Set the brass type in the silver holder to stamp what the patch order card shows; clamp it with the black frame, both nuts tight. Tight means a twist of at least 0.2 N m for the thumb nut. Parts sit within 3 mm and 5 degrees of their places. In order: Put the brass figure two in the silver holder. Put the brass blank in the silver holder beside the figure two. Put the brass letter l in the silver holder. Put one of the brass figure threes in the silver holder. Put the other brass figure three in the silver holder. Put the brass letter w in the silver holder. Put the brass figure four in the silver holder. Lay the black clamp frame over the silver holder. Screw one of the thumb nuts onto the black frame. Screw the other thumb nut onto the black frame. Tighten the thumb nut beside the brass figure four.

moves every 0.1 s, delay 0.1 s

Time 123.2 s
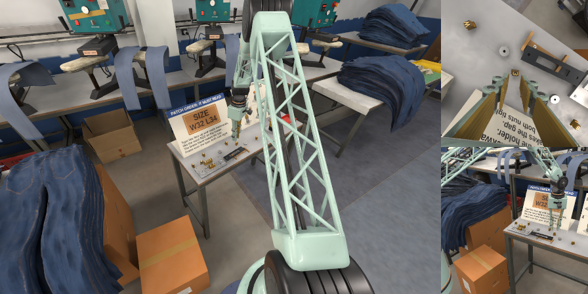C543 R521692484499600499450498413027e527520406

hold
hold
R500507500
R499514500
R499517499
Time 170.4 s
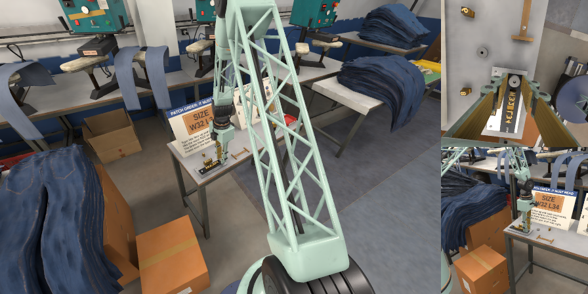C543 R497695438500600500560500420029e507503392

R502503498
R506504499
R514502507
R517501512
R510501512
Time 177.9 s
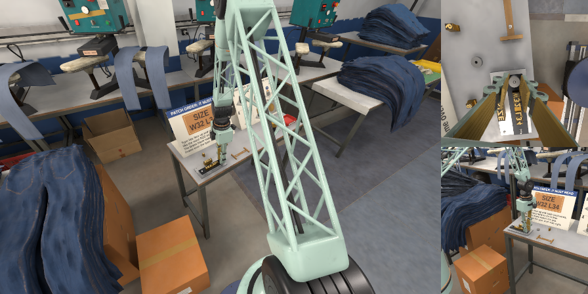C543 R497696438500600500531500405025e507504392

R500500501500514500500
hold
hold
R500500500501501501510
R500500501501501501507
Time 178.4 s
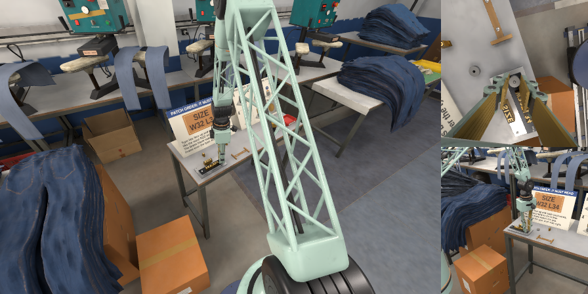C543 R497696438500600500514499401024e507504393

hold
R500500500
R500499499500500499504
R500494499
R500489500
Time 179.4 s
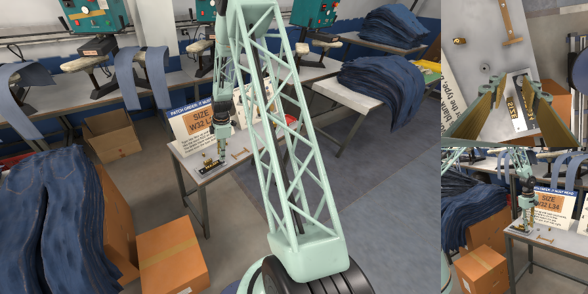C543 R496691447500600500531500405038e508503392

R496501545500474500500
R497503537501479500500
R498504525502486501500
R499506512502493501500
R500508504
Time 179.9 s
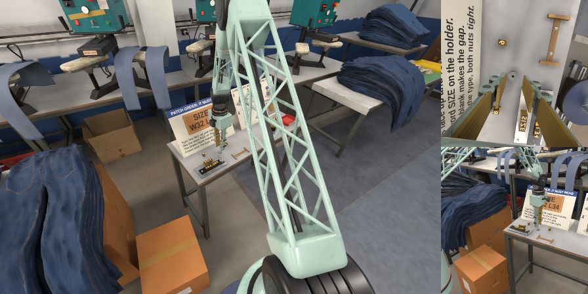C543 R495693463500600499560499420038e508511398

R499507500
R499503499
R500500499501500500500
hold
R500501500
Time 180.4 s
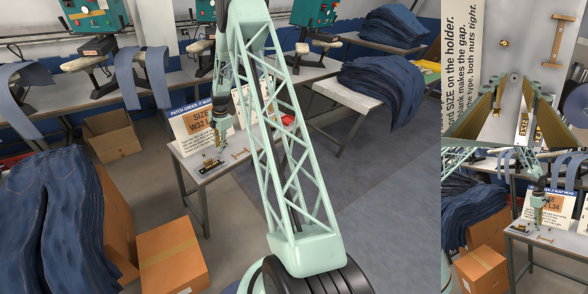C543 R495695463500600500560500420038e508512399

R500508500
R500514500
R500516500
R499513500
R499509500
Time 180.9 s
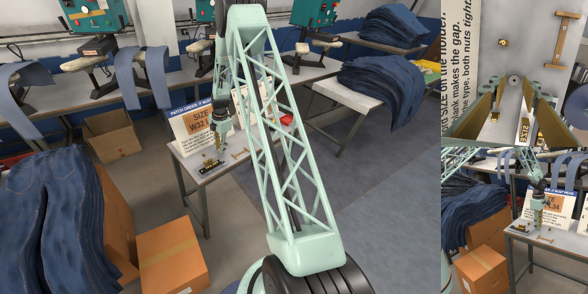C543 R495700463500600500560500420038e508515401

R500506500
R501503500
hold
hold
R500499500500500500462
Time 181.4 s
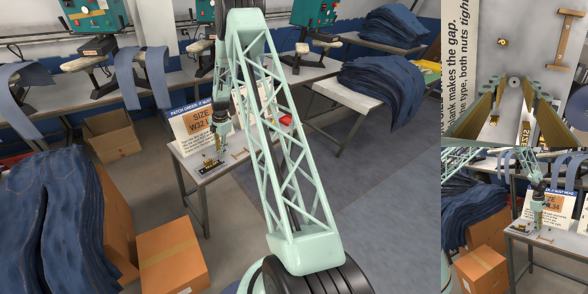C543 R495702463500600500560500420038e507518402

hold
hold
hold
hold
hold
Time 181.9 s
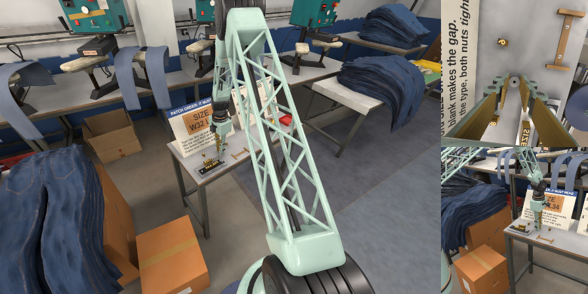C543 R495702463500600500560500420024e507517402

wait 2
R499493500
R499485500
R500475499
R499471496
R493478487
R485490475
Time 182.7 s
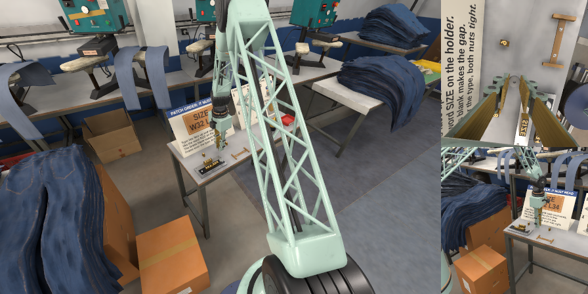C543 R494692462500600501560501420024e507508396

R477500461
R472500449
R468499444
R468500442
R469500445
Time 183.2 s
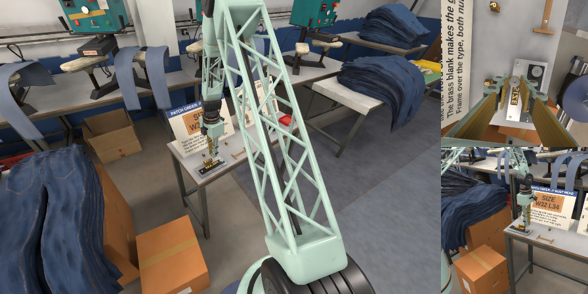C543 R482691442500600502560502420024e498501388

R472500449
R479500462
R487501476
R494504489
R498507497
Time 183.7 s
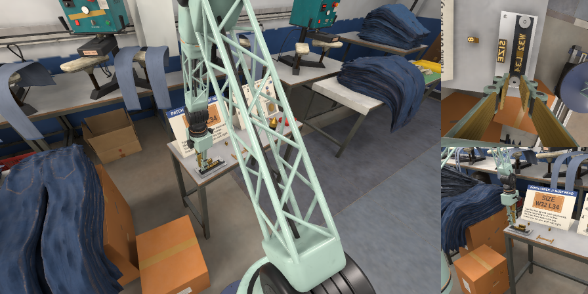C543 R470691419501600502560501420024e486496379

hold
R500502501
hold
hold
R501501500
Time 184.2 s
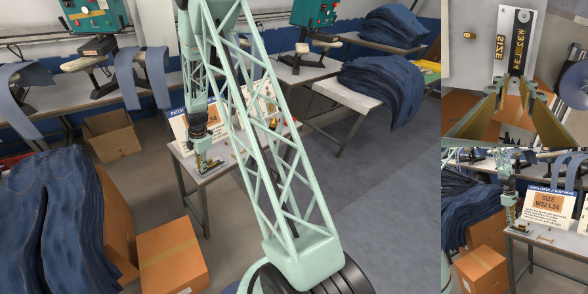C543 R469693418500600500560500420024e485497380

R501502500
R500504500
R500505500
R500505500
R500504500
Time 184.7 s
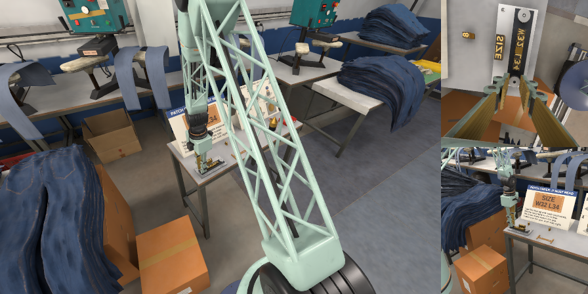C543 R469694418500600500560500420024e485499381

R500503500
R500502500
hold
hold
R500500500
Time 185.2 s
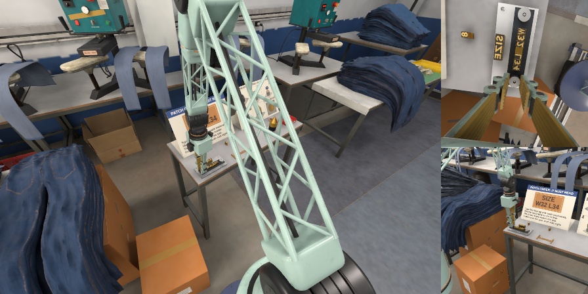C543 R469695418500600500560500420024e485499382

hold
hold
hold
R500500500500500500510
R500500500500500500505
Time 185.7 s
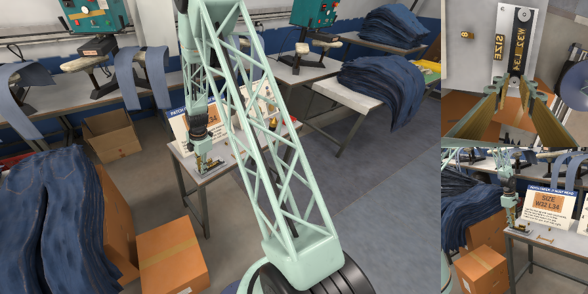C543 R469695418500600500560500420024e485499382

hold
hold
hold
hold
hold
hold
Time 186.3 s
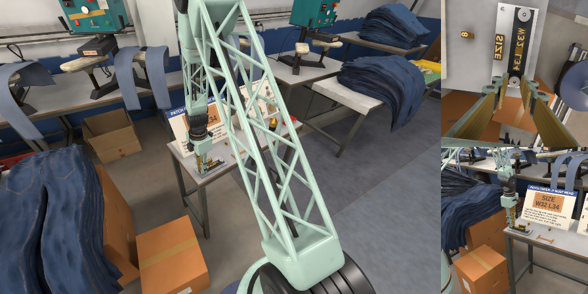C543 R469695418500600500560500420029e485499382

R500501499
R502503498
R506505500
R514503507
R516502512
R509501512
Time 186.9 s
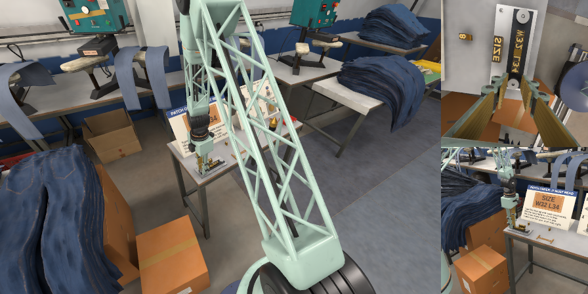C543 R473696420499600500560501420030e488500384

R493500504
R473500487
R467500475
R479499479
R502498494
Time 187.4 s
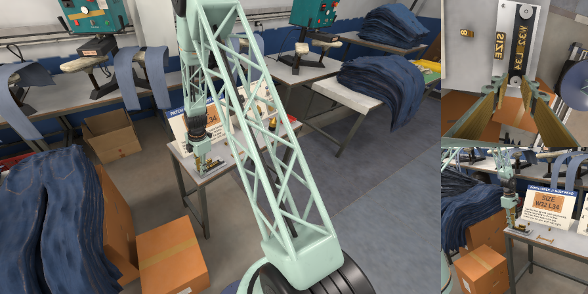C543 R466697416500600500560500420030e482501382

R527500514
R533501525
R521500520
R496500505
R472500486
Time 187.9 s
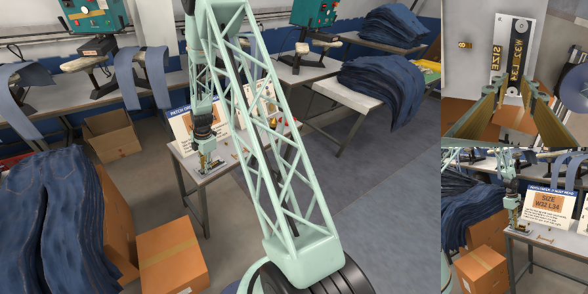C543 R474696421499600500560500420029e489501384

R467500476
R479500481
R502500495
R527500513
R533500524
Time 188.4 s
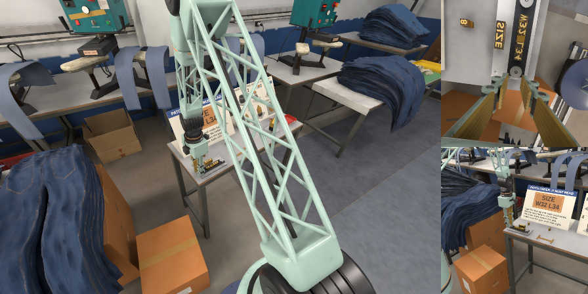C543 R467696415500600501560500420030e484500382

R520500520
R496500506
R473500486
R467500475
R479500480
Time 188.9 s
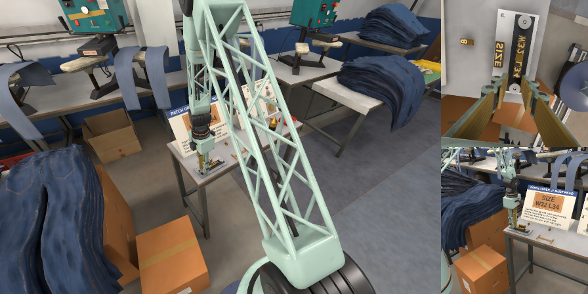C543 R470697419499600499560499420030e485501383

R503499495
R527500514
R532500524
R520501520
R497500506
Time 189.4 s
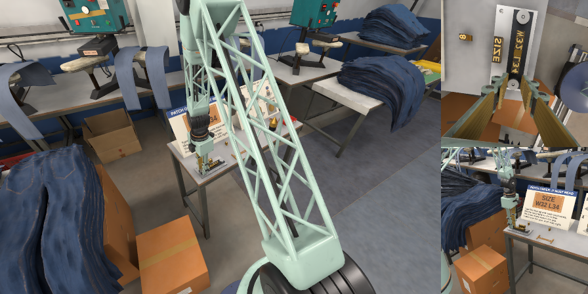C543 R472696419500600500560500420030e487500383

R473500486
R467500475
R478499480
R503499495
R527500514
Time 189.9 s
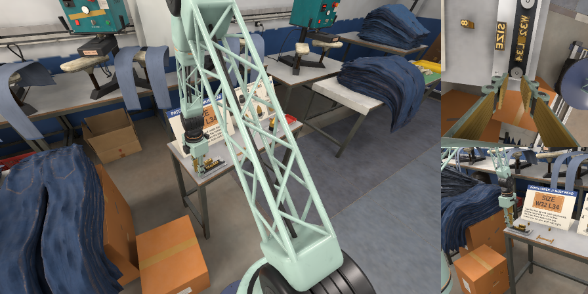C543 R465696415501600500560500420029e481500380

R533501524
R520501520
R496500506
R472500486
R467500475
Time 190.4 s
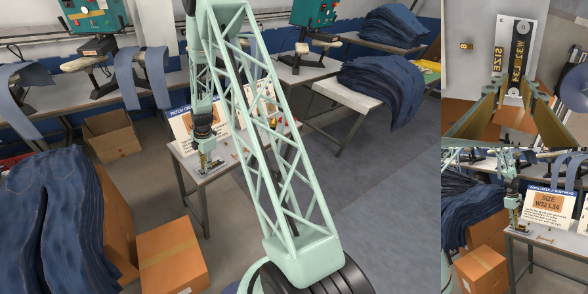C543 R473696421499600499560500420030e488501384

R479500480
R503500495
R527500514
R534500523
R523500515
